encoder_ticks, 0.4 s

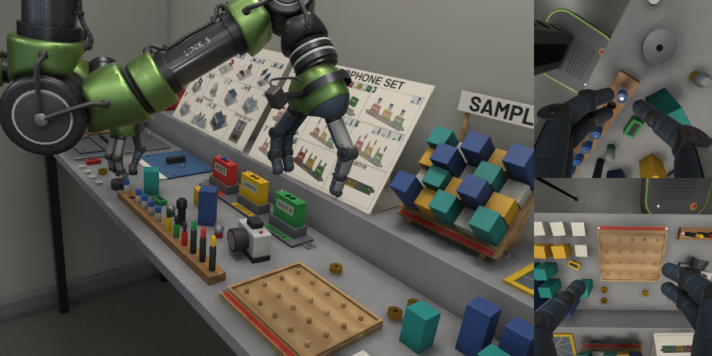R joints 24 -13 136 -34 -98 -132, 328 -398 272, 0 0 -100, -10 99 0, 83, tips 0 -50 145, 12 50 147, -12 50 147. L joints -15 -32 116 -28 -57 -129, 298 206 79, -4 -2 -100, 89 45 -4, 20, tips 0 19 145, 12 -18 147, -12 -18 147. Torso joints 824. Base. Camera -111 -848 501, 59 73 -36, 79 -60 8
2319,1903,3590,1656,929,541,83,0,-50,145,12,50,147,-12,50,147,1883,1682,3369,1724,1394,578,20,0,19,145,12,-18,147,-12,-18,147,824,0,0,2048

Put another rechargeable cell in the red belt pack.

2319,1903,3590,1656,929,541,83,0,-50,145,12,50,147,-12,50,147,1888,1688,3331,1717,1430,593,22,0,20,145,12,-19,147,-12,-19,147,824,0,0,2048
